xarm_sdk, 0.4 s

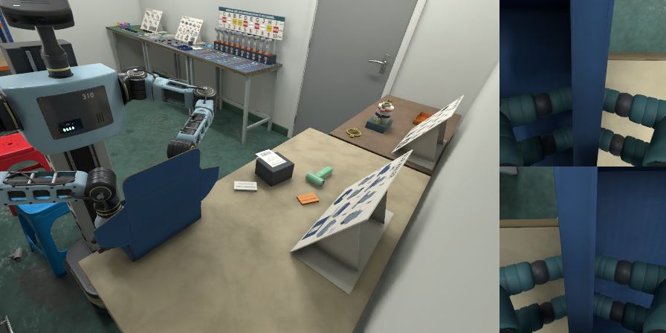R 479 -103 817, 0 0 -100, 2 100 0, 4, tips 19 -11 106, 19 9 104, -19 10 105, -19 -11 105. L 482 131 816, 0 0 -100, 1 100 0, 4, tips 19 11 107, 19 -9 105, -19 -9 105, -19 10 106. Base. Camera 1045 -247 1460, -50 64 -58, 75 65 7
right.set_servo_cartesian([479.0, -102.9, 816.6, -179.9, -0.2, 178.7])
right.set_gripper_position(34)
right.move_thumb(18.5, -11.3, 105.6)
right.move_index(18.6, 9.4, 104.1)
right.move_middle(-18.6, 9.5, 104.6)
right.move_ring(-18.6, -10.8, 104.5)
left.set_servo_cartesian([482.4, 131.1, 816.2, -179.8, -0.2, 179.4])
left.set_gripper_position(28)
left.move_thumb(18.6, 10.7, 106.9)
left.move_index(18.6, -9.2, 105.4)
left.move_middle(-18.6, -9.3, 105.1)
left.move_ring(-18.6, 10.1, 105.8)
base.move(0.0, 0.0, 0.0)

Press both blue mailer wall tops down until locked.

right.set_servo_cartesian([484.7, -94.3, 816.2, -180.0, -0.2, 178.8])
right.set_gripper_position(0)
right.move_thumb(18.5, -5.0, 101.7)
right.move_index(18.6, 1.0, 100.1)
right.move_middle(-18.6, 0.3, 99.4)
right.move_ring(-18.6, -0.5, 98.6)
left.set_servo_cartesian([487.7, 138.5, 816.6, -179.8, -0.2, 179.4])
left.set_gripper_position(0)
left.move_thumb(18.6, 5.6, 103.6)
left.move_index(18.6, -1.1, 100.0)
left.move_middle(-18.6, 0.7, 97.1)
left.move_ring(-18.6, -0.8, 96.9)
base.move(0.0, 0.1, 0.0)
